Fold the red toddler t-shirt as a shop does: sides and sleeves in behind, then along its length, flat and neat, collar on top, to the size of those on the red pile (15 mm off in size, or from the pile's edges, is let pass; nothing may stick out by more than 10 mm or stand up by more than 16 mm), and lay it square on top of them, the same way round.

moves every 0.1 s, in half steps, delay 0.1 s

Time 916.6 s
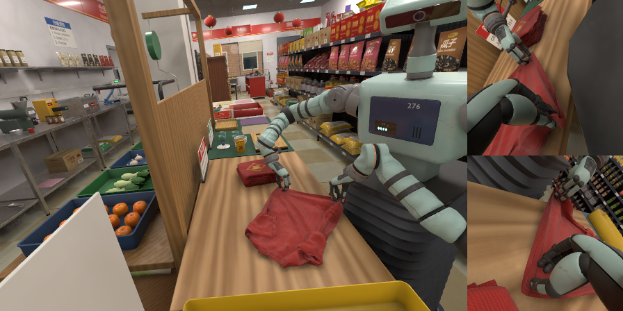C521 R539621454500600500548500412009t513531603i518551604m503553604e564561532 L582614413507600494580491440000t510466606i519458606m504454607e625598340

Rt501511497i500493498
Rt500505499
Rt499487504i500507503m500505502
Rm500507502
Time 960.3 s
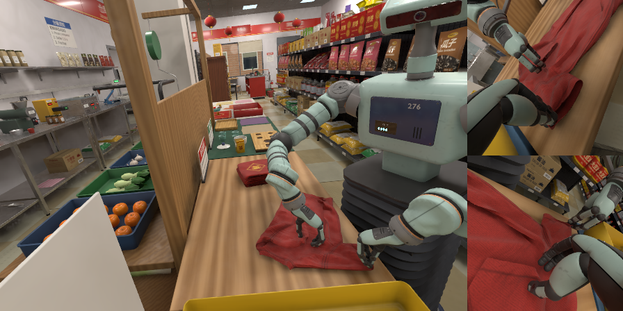C521 R541618375491599506579511440027t513520604i518559605m503559605e539572455 L572616351500600499592499461000t510462605i518462604m502460607e656581305

R502496498495500493500
hold
hold
R502488500 L502494502
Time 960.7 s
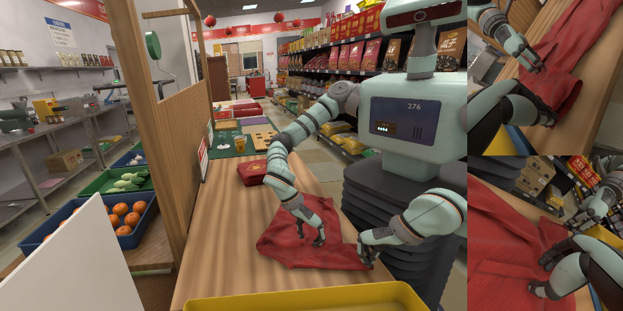C521 R542618375494600504580507440027t513520604i518559605m503559605e539572455 L572616351500600499592499461000t510462605i518462604m502460607e656581305

R502478502 L500490502
R502470502 L498486502500498498500
R501464504500502500500 L498482502
R500464508500506500500 L498480502
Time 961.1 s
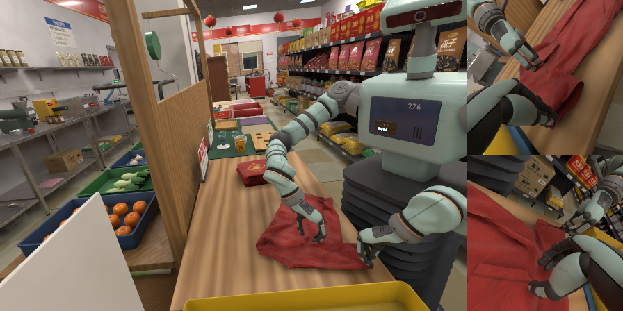C521 R542611375494600504579507439027t513520604i518559605m503559605e538570456 L572614351501600500592499461000t510462605i518462604m502460607e655579304

R499466514498506500500 L497478503498502498500
R498468526498508500500 L495476505
R497472538500512500500 L494474507498502498500
R497476549500512500500 L494474509498504498500e476492499
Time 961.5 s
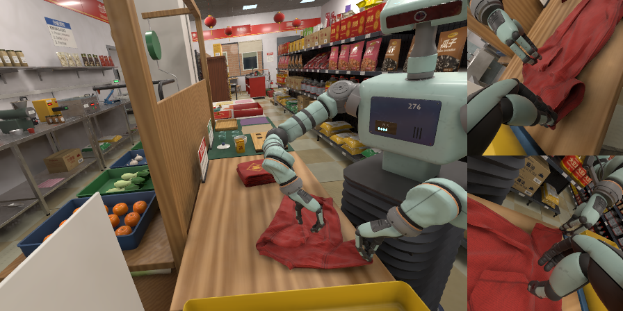C521 R541605381494600504574507433027t513520604i518559605m503559605e535567463 L570609351503600499592497460000t510462605i518462604m502460607e651577303

R497480551500512500500 L493476511498504498500e473494500
R499484549500510498500 L491478510499504496500e471492500
R499488547502508498500 L490480510499504496500
R500492545502508500500 L490480510498502498500
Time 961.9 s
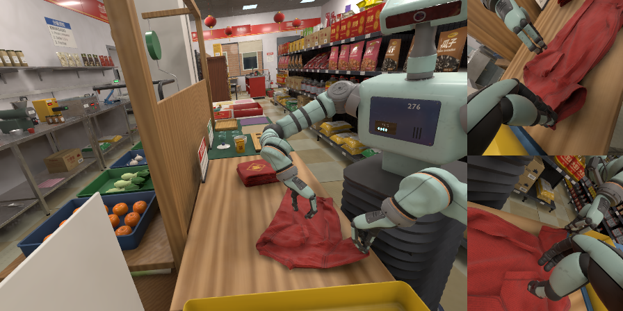C521 R541603390495600505570507429027t513520604i518559605m503559605e534566474 L568605353506600498590494457000t510462605i518462604m502460607e646575302

R500492545502508500500e505502542 L489480512498502498500
R502492546502506500500 L487480513498504498500
R502492546502506500500 L484482515497504497500
R502494546502506502500 L484482515497502495500
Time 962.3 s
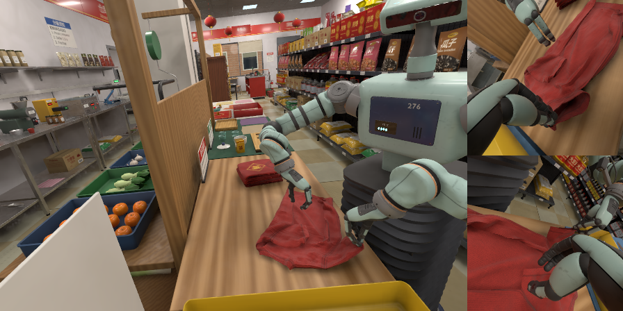C521 R540601400494600506565508425027t513520604i518559605m503559605e535565484 L565602356508600496589491456000t510462605i518462604m502460607e639572303

R504496546502504502500 L484484517499502496500
R504496546502504500500 L481486518498504498500
R504496546504504501500 L481486518497504497500
R506496546504504501500 L479488518497504495500
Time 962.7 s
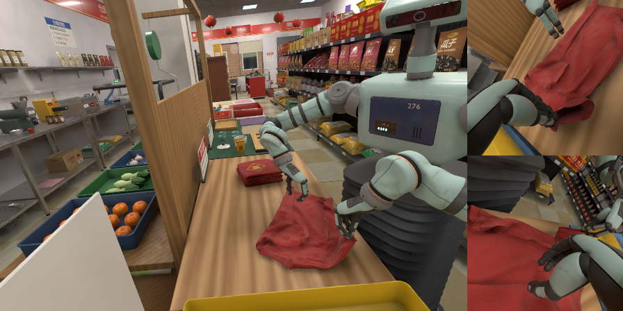C521 R541601411493599508562511423027t513520604i518559605m503559605e537563494 L561599360511599494587487453000t510462605i518462604m502460607e631570304

R508498547503504503500 L477490519499504496500
R508500545503502503500 L474490523497504495500
R510502545505502503500 L472490524497504495500
R510504545505502503500 L472492524497504495500
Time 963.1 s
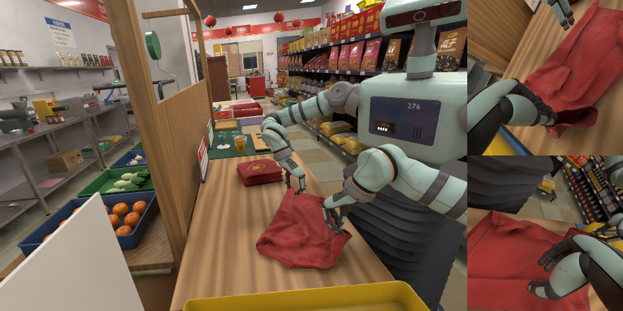C521 R542602420491599511560514422027t513520604i518559605m503559605e540560504 L555597364515599492586483451000t510462605i518462604m502460607e621568308

R511502542505502503500 L472494524497504495500
R511502540 L469494526497502495500
R512504538505500503500 L469496526497502495500
R512506536505498503500 L469502526495504495500
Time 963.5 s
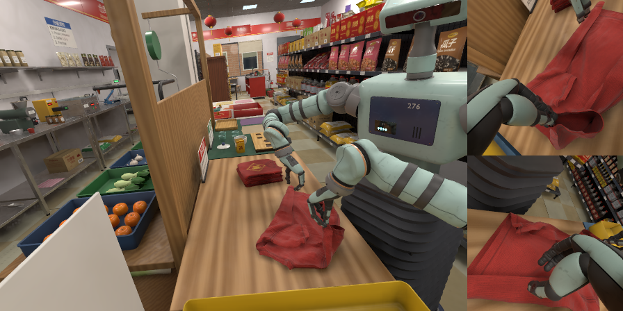C521 R544603429488598514559518422027t513520604i518559605m503559605e543557512 L548597369519598489584478450000t510462605i518462604m502460607e612565313

R513506534505498503500 L469508528495504495500
R512506529505498503500 L469512528497502495500e464506541
R512508527505496503500 L469514528497502495500
R511508525505496503500 L469514526497504495500
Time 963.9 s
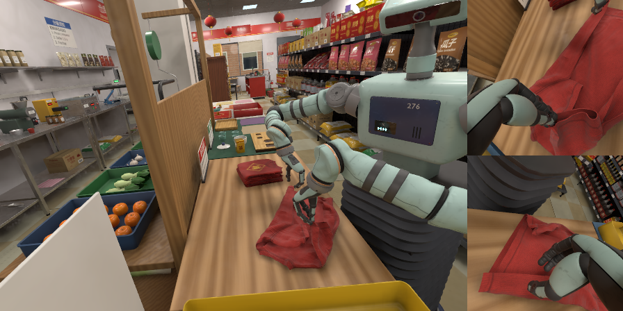C521 R546605437485597518561523424027t513520604i518559605m503559605e546555517 L540601376524596485581472448000t510462605i518462604m502460607e603565322

R509508523503496503500 L469516526497504497500
R510508519503496503500 L470518524497502497500
R509508516 L472518522497502497500
R508508512503498503500 L477518521497504497500
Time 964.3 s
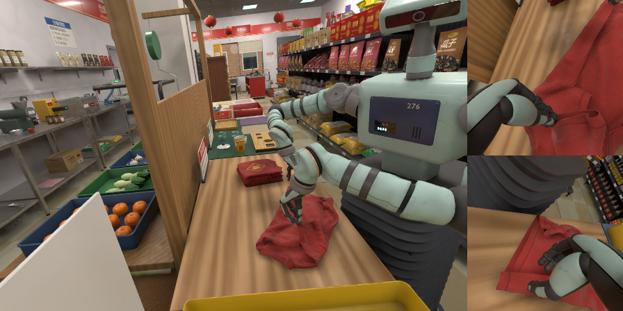C521 R547608441483597519562525426027t513520604i518559605m503559605e548555520 L534604381527595482579468448000t510462605i518462604m502460607e597565330

R508506510503496503500e506510501 L479518518498504498500
R507504506 L485514513t505478491
R503502503 L490510508498502500500
R504500501 L497504503
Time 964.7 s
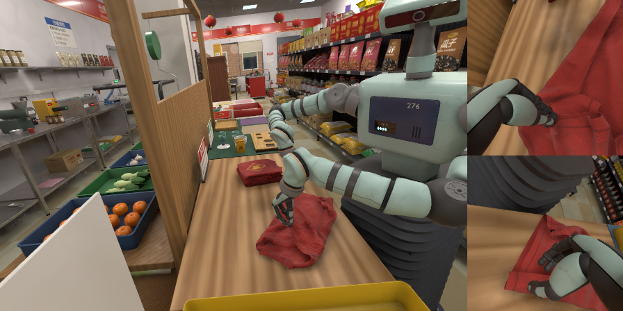C521 R548609443482596520563527427027t513520604i518559605m503559605e549556520 L530608384528594480577465446000t510462605i518462604m502460607e594565336

hold
hold
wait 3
R503496497
L502496498
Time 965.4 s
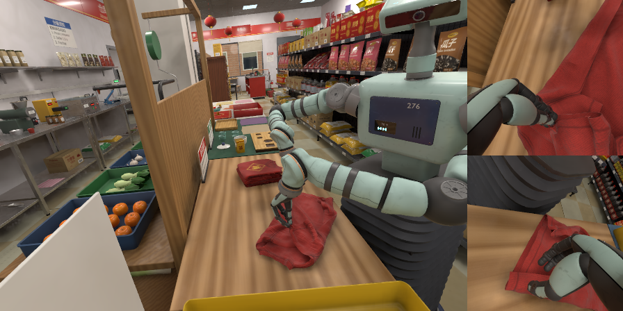C521 R548609443482596520563527427027t513520604i518559605m503559605e549556520 L529609384528594480577465446000t510462605i518462604m502460607e594565337

hold
hold
hold
L500498502
L497500505
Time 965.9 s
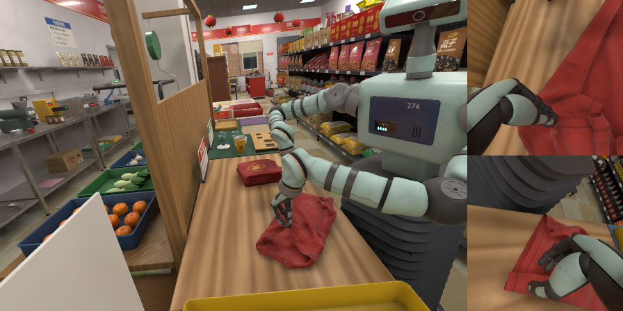C521 R548609442482596520563527427027t513520604i518559605m503559605e549556520 L529609384528594480577465446000t510462605i518462604m502460607e594565337

L494502507498500498500
L492506508
L490508510498500498500
L488508509498500498500
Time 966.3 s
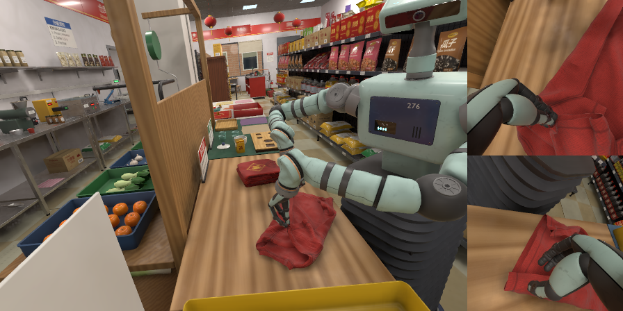C521 R548609442482596520563527427027t513520604i518559605m503559605e549556520 L527610386530593479576464446000t510462605i518462604m502460607e592564341

L488508509
L490508510498500500500
L490510508
L490508506498500500500
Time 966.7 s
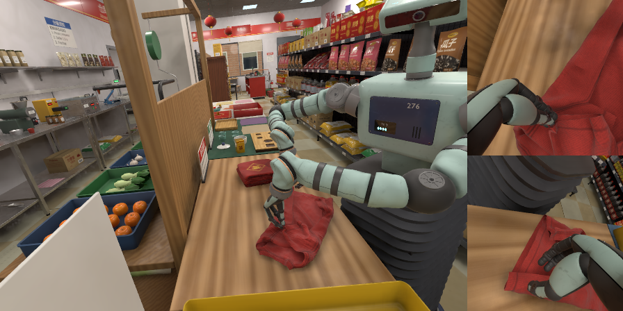C521 R548609442482596520563527427027t513520604i518559605m503559605e549556520 L524613388531592478576462447000t510462605i518462604m502460607e590563346

L494506507
L497504503
hold
hold
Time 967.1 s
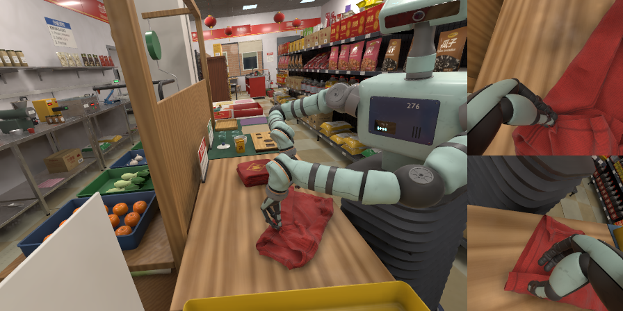C521 R548609442482596520563527427027t513520604i518559605m503559605e549556520 L522615389532592478576461447000t510462605i518462604m502460607e589563349

hold
hold
L500498502
L497498503
L497500505
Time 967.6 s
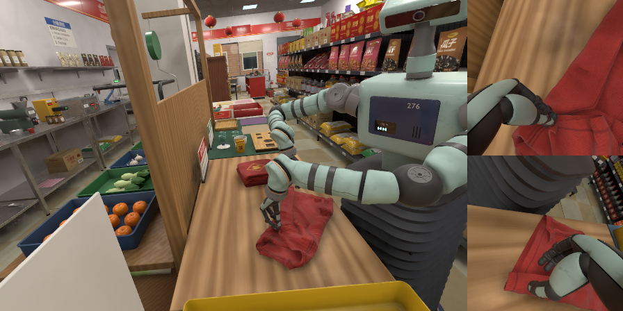C521 R548609442482596520563527427027t513520604i518559605m503559605e549556520 L521615390532592478576461447000t510462605i518462604m502460607e588563350

L494504507
L494504509
L494504507502500500500
L497504503502500502500
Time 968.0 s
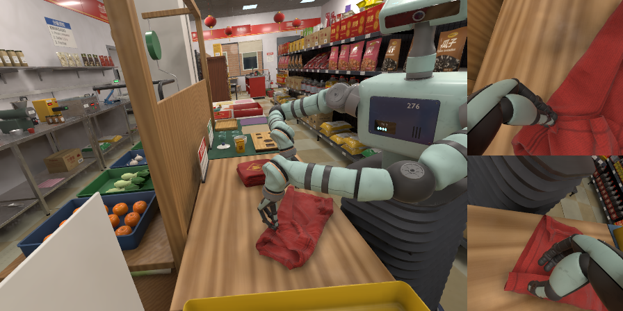C521 R548609443482596520563527427027t513520604i518559605m503559605e549556520 L520617391532592478576462447000t510462605i518462604m502460607e587562354

L500502502502500502500
L502500500
hold
hold
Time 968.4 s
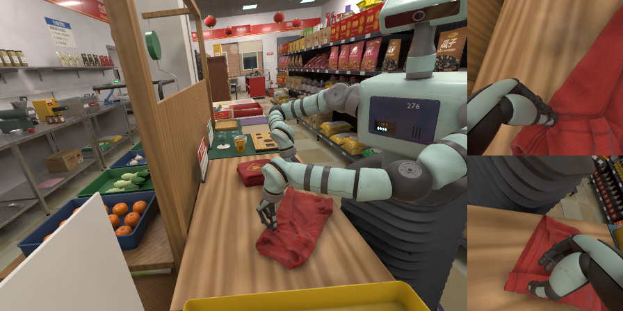C521 R548609442482596520563527427027t513520604i518559605m503559605e549556520 L519617392531593479576462447000t510462605i518462604m502460607e587563354

L504496501503500505500m503509495
L504496501505500507500t504487495i499505497m502503496
L502496500506500510500t503504499i500491501m501492498
L500494502509500514500t503515500i501483501m501485499
L499494504511502517500t502520500i500484501m501485499
